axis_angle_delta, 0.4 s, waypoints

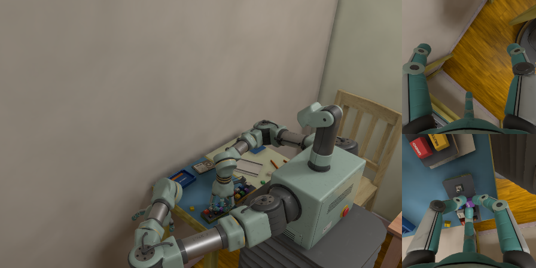R 376 37 40, 2 -1 -100, -64 76 -2, 15, tips 0 -14 147, 13 7 146, -15 9 147. L 418 369 105, 30 12 -95, -32 -92 -21, 142, tips 0 82 147, 71 -41 147, -71 -41 147. Base. Camera -406 955 1211, 58 -59 -56, -70 -72 2

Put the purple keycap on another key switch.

right position: 0.1 0.1 0.2; gripper: 1.4; thumb: 0.0 -0.1 0.0; index: 0.0 0.1 0.0; middle: 0.0 0.1 0.0
left position: 0.0 0.0 0.0; rotation: -0.52 0.76 -0.38 0.2
base: 0.0 0.0 0.0
